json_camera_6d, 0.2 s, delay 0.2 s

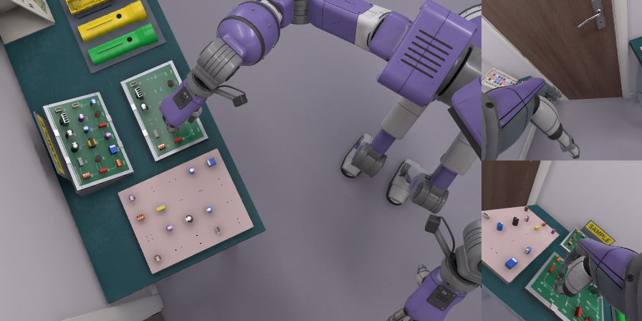R -130 -84 1239, -5 22 97, -83 53 -17, 12, tips 15 28 124, 16 67 126, 7 43 71, -10 40 66. L 308 253 1002, -1 20 98, 53 -83 18, 96, tips 15 12 123, 21 -106 124, 4 -106 125, -13 -107 122. Base. Camera 2048, 2 -21 -98
{"right": {"position": [-0.130, -0.084, 1.239], "rotation": [0.552, 0.819, -0.159, -0.832, 0.528, -0.167], "gripper": 0.012, "thumb": [0.015, 0.028, 0.124], "index": [0.016, 0.067, 0.126], "middle": [0.007, 0.043, 0.071], "ring": [-0.010, 0.040, 0.066]}, "left": {"position": [0.308, 0.253, 1.002], "rotation": [-0.851, -0.517, 0.097, 0.526, -0.831, 0.180], "gripper": 0.096, "thumb": [0.015, 0.012, 0.123], "index": [0.021, -0.106, 0.124], "middle": [0.004, -0.106, 0.125], "ring": [-0.013, -0.107, 0.122]}, "base": [0.000, 0.000, 0.000]}

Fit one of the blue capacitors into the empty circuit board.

{"right": {"position": [-0.094, 0.028, 1.216], "rotation": [0.727, 0.674, -0.130, -0.685, 0.699, -0.205], "gripper": 0.013, "thumb": [0.015, 0.027, 0.124], "index": [0.015, 0.066, 0.125], "middle": [0.006, 0.043, 0.074], "ring": [-0.010, 0.040, 0.065]}, "left": {"position": [0.309, 0.253, 1.003], "rotation": [-0.851, -0.517, 0.097, 0.526, -0.831, 0.180], "gripper": 0.096, "thumb": [0.015, 0.012, 0.123], "index": [0.021, -0.106, 0.124], "middle": [0.004, -0.106, 0.125], "ring": [-0.013, -0.107, 0.122]}, "base": [0.000, 0.000, 0.000]}
